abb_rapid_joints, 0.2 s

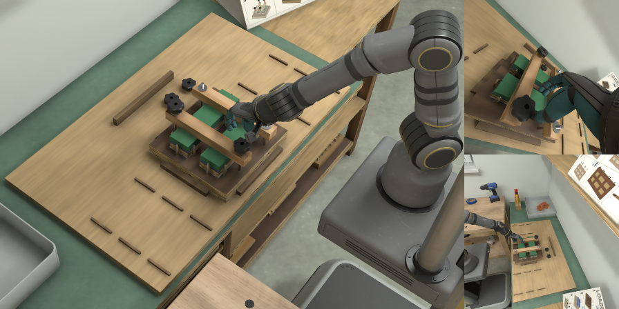R joints -47 7 -18 131 -60 26 95, 426 133 144, 0 1 -100, 97 -25 0, 42, tips 7 16 104, 18 70 105, 4 71 105. Torso joints 544. Base. Camera -111 1003 1326, 34 -53 -78, -80 -60 6
MoveAbsJ [-46.7,7.4,-17.9,131.0,-59.6,26.0,95.4], vmax, fine, tool0;
g_MoveTo 42.3;
Set_thumb [7.4,15.8,104.0];
Set_index [18.3,70.5,105.3];
Set_middle [3.8,70.9,105.3];
Set_torso [543.9];
Set_base [0.0,0.0,0.0];

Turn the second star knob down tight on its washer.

MoveAbsJ [-48.2,8.4,-16.0,129.7,-59.2,25.7,94.5], vmax, fine, tool0;
g_MoveTo 55.6;
Set_thumb [8.4,1.8,104.0];
Set_index [18.2,70.6,105.3];
Set_middle [3.7,71.1,105.3];
Set_base [-0.2,0.1,0.0];
